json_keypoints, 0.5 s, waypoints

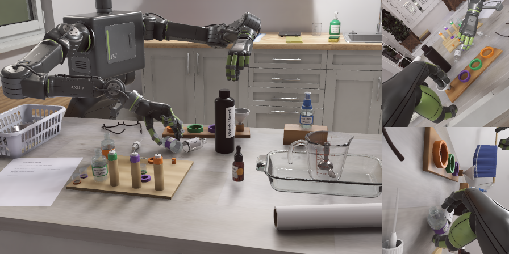R 541 -275 35, 67 -21 -72, 30 95 1, 55, tips 15 12 124, 23 82 125, 6 82 125, -10 40 66, -22 39 59. L 578 58 166, 5 -20 -98, -23 95 -21, 46, tips 15 -16 124, 24 -77 125, 6 -77 125, -10 -41 66, -21 -39 60. Base. Camera 1357 -1278 512, -56 76 -32, 81 58 -3
{"right": {"points": [461.2, -249.8, 121.3, 529.9, -310.4, 35.1, 552.7, -238.9, 35.8], "thumb": [15.0, 12.0, 124.4], "index": [23.4, 81.7, 125.1], "middle": [6.2, 82.3, 125.5], "ring": [-10.4, 40.2, 65.8], "little": [-21.6, 39.1, 59.2]}, "left": {"points": [572.7, 82.5, 283.4, 571.0, 89.5, 159.2, 585.9, 27.2, 172.8], "thumb": [15.2, -16.4, 124.2], "index": [23.6, -76.7, 125.3], "middle": [6.0, -77.2, 125.3], "ring": [-9.8, -40.6, 66.1], "little": [-21.4, -39.2, 59.7]}, "base": [0.0, 0.0, 0.000]}

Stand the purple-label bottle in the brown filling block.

{"right": {"points": [460.8, -249.2, 109.2, 529.4, -310.0, 23.0, 552.4, -237.6, 23.7], "thumb": [15.0, 11.6, 124.4], "index": [23.4, 81.1, 125.1], "middle": [6.2, 82.2, 125.4], "ring": [-10.5, 40.3, 66.1], "little": [-21.4, 39.1, 59.0]}, "left": {"thumb": [15.1, -17.0, 124.5], "index": [23.6, -76.8, 125.3], "middle": [6.8, -77.6, 125.4], "ring": [-9.9, -40.9, 66.2], "little": [-21.1, -38.5, 59.8]}, "base": [0.0, -0.2, 0.000]}
